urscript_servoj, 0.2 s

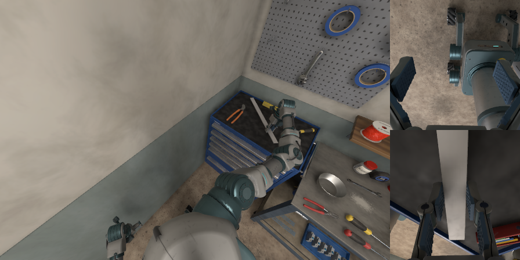R joints -52 62 78 56 64 -99 -20, 41 -840 1016, 0 2 -100, -68 -74 -2, 27. L joints -1 19 -28 104 16 -94 30, 321 174 738, 0 0 -100, 0 -100 0, 96. Torso joints 466. Base. Head -48 52. Camera 35 -62 1762, 41 -46 -79, -74 -67 0
servoj([-0.9061, 1.0789, 1.3656, 0.9773, 1.1136, -1.7301, -0.3435]) # right
rq_move(182) # right
servoj([-0.0148, 0.3277, -0.4802, 1.8157, 0.2801, -1.6376, 0.5259]) # left
rq_move(0) # left
set_torso([0.466])
set_base([0.000, 0.000, 0.0000])
set_head([-0.8389, 0.9060])

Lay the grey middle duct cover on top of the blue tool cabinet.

servoj([-0.8697, 1.0635, 1.2963, 0.9513, 1.1040, -1.6710, -0.3589]) # right
rq_move(254) # right
servoj([-0.0153, 0.3287, -0.4793, 1.8161, 0.2810, -1.6370, 0.5253]) # left
set_head([-0.8367, 0.9062])
